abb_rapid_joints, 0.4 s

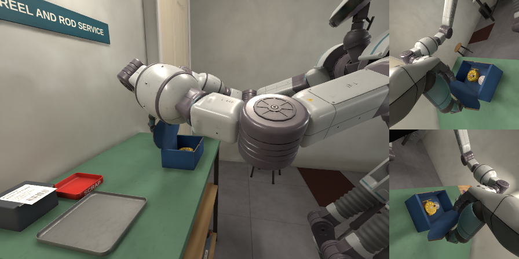R joints 91 28 -41 75 99 -89 -87, 839 -91 1017, 28 30 -91, -47 87 14, 66, tips 21 15 153, 30 102 154, 6 101 155. L joints 98 36 -56 75 112 -81 -91, 840 116 1017, 29 -30 -91, 47 87 -14, 66, tips 22 -15 153, 30 -101 154, 6 -103 155. Torso joints 424. Base. Camera 518 856 1211, 23 -94 -27, -97 -23 -1
T_ROB_R: MoveAbsJ [91.1,28.3,-40.8,74.9,99.0,-88.9,-87.2], vmax, fine, tool0;
T_ROB_R: g_MoveTo 66.4;
T_ROB_R: Set_thumb [21.0,14.8,153.2];
T_ROB_R: Set_index [29.8,101.8,154.5];
T_ROB_R: Set_middle [5.7,101.3,154.6];
T_ROB_L: MoveAbsJ [98.5,35.9,-56.3,74.7,111.8,-80.6,-91.1], vmax, fine, tool0;
T_ROB_L: g_MoveTo 66.0;
T_ROB_L: Set_thumb [21.9,-15.3,153.4];
T_ROB_L: Set_index [30.1,-100.9,154.5];
T_ROB_L: Set_middle [5.9,-102.5,154.6];
Set_torso [423.8];
Set_base [0.0,0.0,0.0];

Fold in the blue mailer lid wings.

T_ROB_R: MoveAbsJ [85.0,32.9,-37.7,86.0,94.4,-76.6,-71.6], vmax, fine, tool0;
T_ROB_R: g_MoveTo 32.8;
T_ROB_R: Set_thumb [23.4,42.8,149.1];
T_ROB_R: Set_index [29.8,83.8,152.5];
T_ROB_R: Set_middle [5.9,91.8,152.8];
T_ROB_L: MoveAbsJ [94.5,42.1,-55.5,85.4,108.7,-66.2,-76.3], vmax, fine, tool0;
T_ROB_L: g_MoveTo 56.2;
T_ROB_L: Set_thumb [21.4,-16.2,153.3];
T_ROB_L: Set_index [30.1,-93.4,154.5];
T_ROB_L: Set_middle [6.0,-95.7,154.7];
Set_torso [422.8];
